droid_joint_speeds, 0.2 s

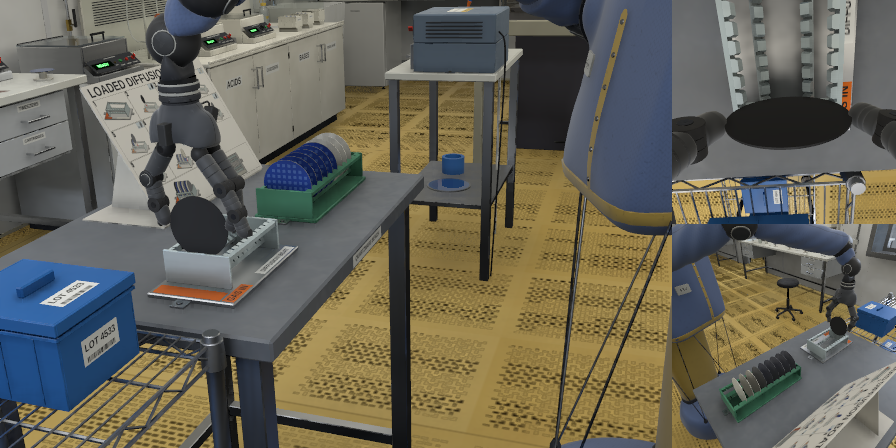R joints 116 -13 -122 64 -66 38 16, 846 259 118, 0 0 -100, -88 48 0, 115, tips 0 -56 177, 15 60 179, -15 103 172. Torso joints 609. Base. Camera 629 1397 505, 0 -94 -34, -100 1 -4

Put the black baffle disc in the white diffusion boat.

[-0.06, 0.00, 0.00, 0.01, 0.03, -0.06, 0.02, 0.34, 0.000, 0.000, 0.000, 0.000, 0.000, 0.000, 0.000, 0.000, 0.000, 0.000, 0.000, 0.000, 0.00]
